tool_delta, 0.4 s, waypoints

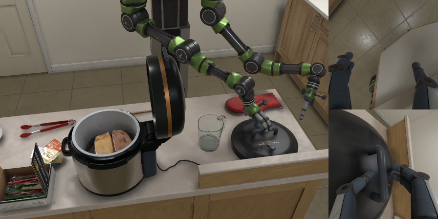R 458 1085 1105, 49 54 -68, 8 -81 -58, 35, tips 0 -27 145, 12 26 147, -12 26 146. L 769 1205 1380, 6 100 -4, -59 0 -81, 126, tips 0 75 145, 12 -74 147, -12 -74 147. Camera 1179, -1 65 76, 100 2 0

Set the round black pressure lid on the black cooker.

R500500500500500501489t500506500i500492500m500495500 L500500500500500500500
